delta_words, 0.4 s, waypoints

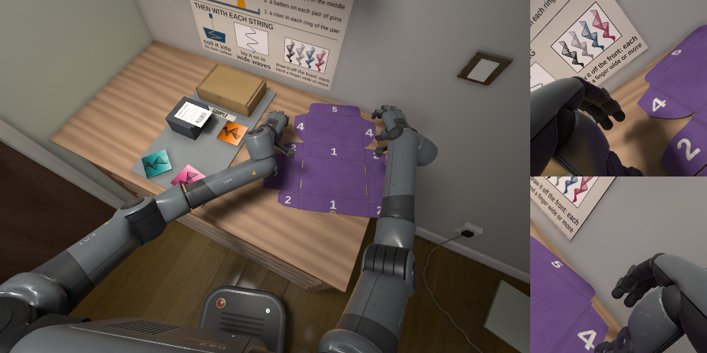R 374 710 544, -2 90 44, -3 -44 90, 56, tips 17 11 124, 27 83 125, 6 84 124, -16 86 121. L 32 717 531, 9 95 29, -30 31 -90, 59, tips 17 -9 124, 27 -84 125, 6 -85 124, -16 -85 121. Base. Camera 1636, -3 89 45, 100 3 0

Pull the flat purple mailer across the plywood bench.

R down 22 near 1 open 4t500497500i500502500m500501500r500500500 L down 20 near 1 open 1t500501500i500500500m500500500r500500500
